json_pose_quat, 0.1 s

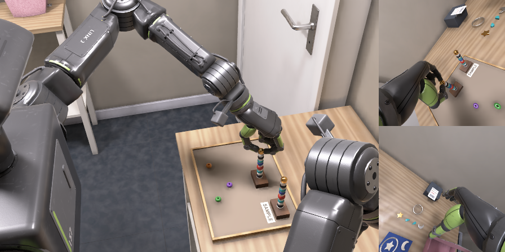R 573 -194 304, 0 0 -100, 100 0 0, 96, tips 15 -12 123, 21 106 124, 4 106 125, -13 107 122, -28 104 102. L 520 185 114, 0 0 -100, -91 41 1, 2, tips 18 -34 106, 19 -57 107, 7 -45 63, -10 -42 56, -22 -42 51. Base. Camera 271 -485 853, 9 73 -67, 98 -17 -5
{"right": {"position": [0.573, -0.194, 0.304], "rotation": [0.001, -0.707, -0.707, 0.001], "gripper": 0.096, "thumb": [0.015, -0.012, 0.123], "index": [0.021, 0.106, 0.124], "middle": [0.004, 0.106, 0.125], "ring": [-0.013, 0.107, 0.122], "little": [-0.028, 0.104, 0.102]}, "left": {"position": [0.520, 0.185, 0.114], "rotation": [0.001, 0.542, -0.841, -0.002], "gripper": 0.002, "thumb": [0.018, -0.034, 0.106], "index": [0.019, -0.057, 0.107], "middle": [0.007, -0.045, 0.063], "ring": [-0.010, -0.042, 0.056], "little": [-0.022, -0.042, 0.051]}, "base": [0.000, 0.000, 0.000]}

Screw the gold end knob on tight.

{"left": {"position": [0.521, 0.185, 0.113], "rotation": [0.001, 0.419, -0.908, -0.003], "gripper": 0.000, "thumb": [0.018, -0.040, 0.103], "index": [0.020, -0.052, 0.105], "middle": [0.007, -0.044, 0.063], "little": [-0.021, -0.041, 0.051]}}
